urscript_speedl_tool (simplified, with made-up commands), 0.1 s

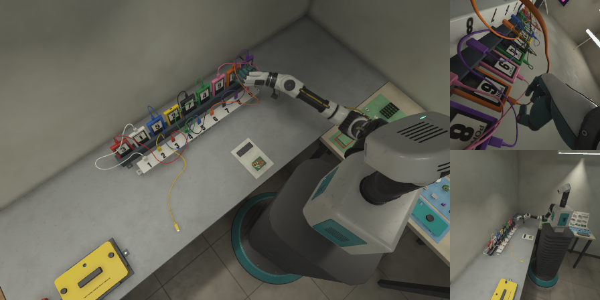R 64 953 771, -62 1 78, -78 -8 -62, 11, tips 18 29 106, 18 66 107, 6 44 74, -10 40 66, -22 40 59. Base. Camera 1143, 1 93 38, 100 -1 0

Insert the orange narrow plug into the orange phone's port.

speedl(in_tool([-0.004, -0.001, -0.015, 0.00, 0.00, 0.00]), a=5)
rq_move(225)
set_thumb([0.000, 0.000, 0.000])
set_index([0.000, 0.000, 0.000])
set_middle([0.000, 0.000, 0.000])
set_ring([0.000, 0.000, 0.000])
set_little([0.000, 0.000, 0.000])
set_base([0.000, 0.000, 0.00])
